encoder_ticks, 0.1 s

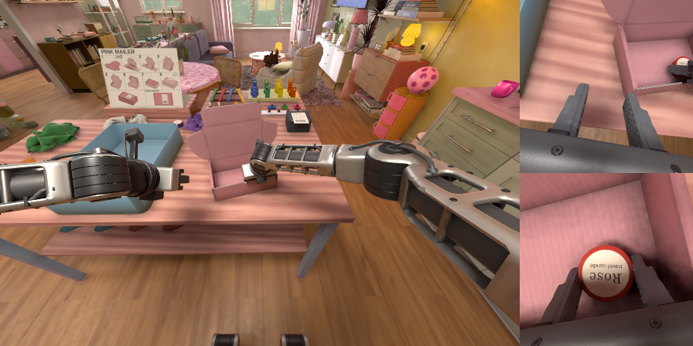R joints 74 5 -103 60 60 -52 -126, 585 16 823, 44 12 -89, 28 -96 0, 54. L joints 83 68 -98 136 36 -68 -102, 437 224 978, 68 -3 -74, -5 -100 -1, 40. Torso joints 442. Base. Head 0 45. Camera 121 0 1317, 71 0 -71, 0 -100 0
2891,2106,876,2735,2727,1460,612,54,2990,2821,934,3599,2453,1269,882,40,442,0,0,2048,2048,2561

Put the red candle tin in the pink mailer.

2892,2106,876,2736,2727,1458,613,67,2990,2821,934,3599,2453,1269,882,40,442,0,0,2048,2049,2561
